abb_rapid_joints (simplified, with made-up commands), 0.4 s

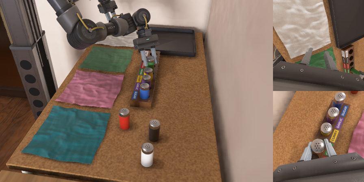R joints 31 16 -58 85 26 -103 85, 545 -221 93, 23 -45 -86, -89 -46 0, 39. L joints -4 23 -43 133 10 -98 90, 337 161 134, 34 -5 -94, 74 -61 30, 40. Torso joints 906. Base. Camera 503 -1211 677, -2 80 -61, 100 3 0
T_ROB_R: MoveAbsJ [30.9,15.6,-58.0,84.5,26.4,-103.3,84.7], v10, fine, tool0;
T_ROB_R: g_MoveTo 39.0;
T_ROB_L: MoveAbsJ [-3.9,23.4,-43.0,132.7,10.3,-98.0,90.2], v10, fine, tool0;
T_ROB_L: g_MoveTo 40.0;
Set_torso [905.9];
Set_base [0.0,0.0,0.0];

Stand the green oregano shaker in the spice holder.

T_ROB_R: MoveAbsJ [30.3,15.0,-57.8,82.6,26.4,-101.4,84.7], v30, fine, tool0;
T_ROB_R: g_MoveTo 34.2;
